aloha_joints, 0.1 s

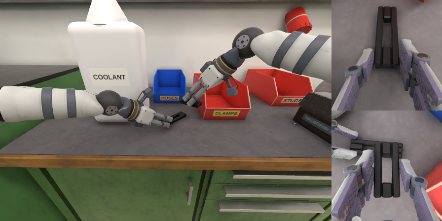R joints 136 29 81 68 -66 -64 -10, 608 -95 117, 40 44 -80, 73 -68 -1, 35. L joints 132 33 66 94 90 22 19, 591 17 29, 54 -61 -57, -74 -68 2, 36. Torso joints 372. Camera 159 1 306, 88 1 -48, 1 -100 0
[2.302, 0.580, 1.150, 1.632, 1.571, 0.378, 0.340, 0.30, 2.379, 0.513, 1.411, 1.181, -1.146, -1.112, -0.171, 0.29, 0.372]

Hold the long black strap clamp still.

[2.316, 0.580, 1.145, 1.635, 1.577, 0.378, 0.340, 0.23, 2.271, 0.415, 1.472, 1.042, -1.114, -1.078, -0.376, 0.17, 0.370]
